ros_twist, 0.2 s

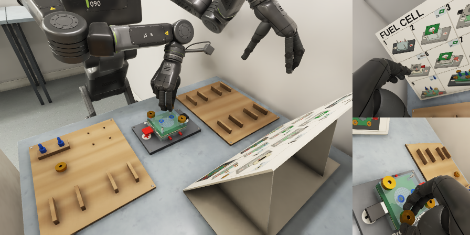R 449 36 62, 0 1 -100, 55 -83 0, 17, tips 15 30 124, 24 62 125, 7 62 125, -10 43 56, -22 42 51. L 619 226 235, 0 -1 -100, -94 -33 0, 96, tips 15 12 123, 21 -106 124, 4 -106 125, -13 -107 122, -28 -105 102. Base. Camera 889 -249 446, -63 45 -64, 56 83 3

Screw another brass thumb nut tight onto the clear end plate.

right_twist: {linear: {x: 0.000, y: 0.000, z: 0.000}, angular: {x: 0.02, y: -0.01, z: 0.03}}
right_gripper: {position: 0.002}
right_thumb: {thumb_x: 0.000, thumb_y: -0.017, thumb_z: 0.005}
right_index: {index_x: 0.003, index_y: 0.001, index_z: 0.002}
right_middle: {middle_x: -0.001, middle_y: 0.010, middle_z: 0.005}
right_ring: {ring_x: 0.000, ring_y: 0.000, ring_z: 0.000}
right_little: {little_x: 0.000, little_y: 0.000, little_z: 0.000}
left_twist: {linear: {x: 0.000, y: 0.000, z: 0.000}, angular: {x: 0.00, y: 0.00, z: 0.00}}
left_gripper: {position: 0.096}
left_thumb: {thumb_x: 0.000, thumb_y: 0.000, thumb_z: 0.000}
left_index: {index_x: 0.000, index_y: 0.000, index_z: 0.000}
left_middle: {middle_x: 0.000, middle_y: 0.000, middle_z: 0.000}
left_ring: {ring_x: 0.000, ring_y: 0.000, ring_z: 0.000}
left_little: {little_x: 0.000, little_y: 0.000, little_z: 0.000}
cmd_vel: {linear: {x: 0.000, y: 0.000}, angular: {z: 0.00}}
